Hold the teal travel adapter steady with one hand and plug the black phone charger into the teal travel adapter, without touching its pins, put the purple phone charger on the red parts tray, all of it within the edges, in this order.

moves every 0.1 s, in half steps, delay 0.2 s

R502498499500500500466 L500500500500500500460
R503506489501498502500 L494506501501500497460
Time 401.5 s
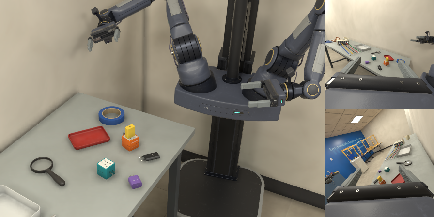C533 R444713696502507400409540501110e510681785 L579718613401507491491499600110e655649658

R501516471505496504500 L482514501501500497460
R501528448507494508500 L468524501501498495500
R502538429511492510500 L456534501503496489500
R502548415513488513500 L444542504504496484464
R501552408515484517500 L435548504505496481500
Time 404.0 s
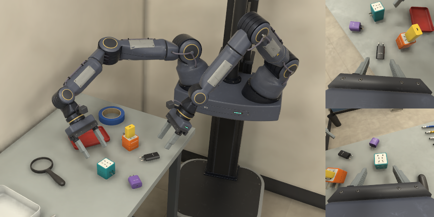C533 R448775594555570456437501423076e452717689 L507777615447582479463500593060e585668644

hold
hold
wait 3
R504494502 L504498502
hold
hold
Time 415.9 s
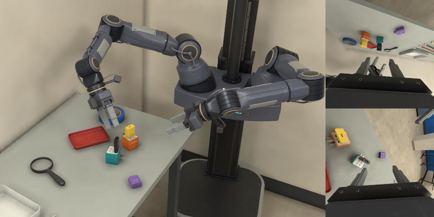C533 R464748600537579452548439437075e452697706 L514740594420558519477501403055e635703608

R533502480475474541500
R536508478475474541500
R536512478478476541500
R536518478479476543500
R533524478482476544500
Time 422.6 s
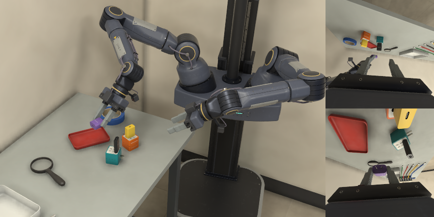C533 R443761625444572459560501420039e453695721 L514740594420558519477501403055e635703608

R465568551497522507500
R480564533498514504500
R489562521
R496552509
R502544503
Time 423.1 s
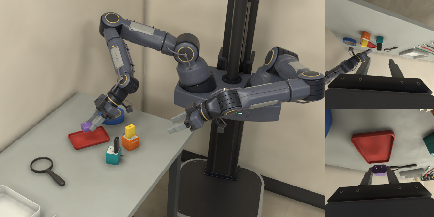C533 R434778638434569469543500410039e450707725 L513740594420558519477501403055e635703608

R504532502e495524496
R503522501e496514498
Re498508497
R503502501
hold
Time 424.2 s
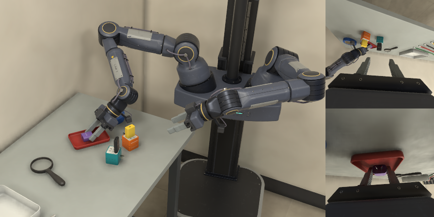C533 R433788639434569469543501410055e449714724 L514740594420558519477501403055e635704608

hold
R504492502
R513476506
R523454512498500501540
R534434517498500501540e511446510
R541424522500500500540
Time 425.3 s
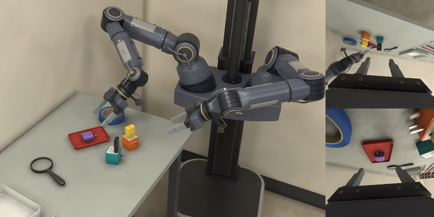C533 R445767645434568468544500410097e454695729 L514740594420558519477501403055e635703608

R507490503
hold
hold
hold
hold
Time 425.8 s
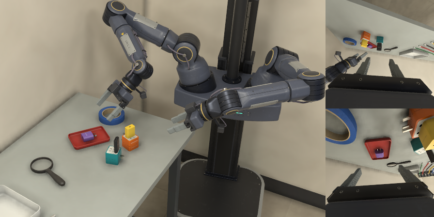C533 R448763646434568468544500410110e455692730 L513740594420558519477501403055e635703608

hold
hold
hold
hold
hold
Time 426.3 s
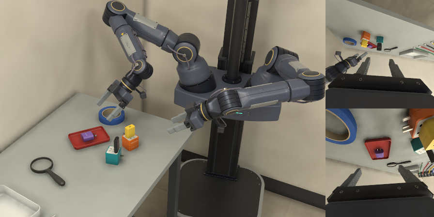C533 R448763646434568468544500410110e455693730 L514740594420558519477501403055e635703608

done
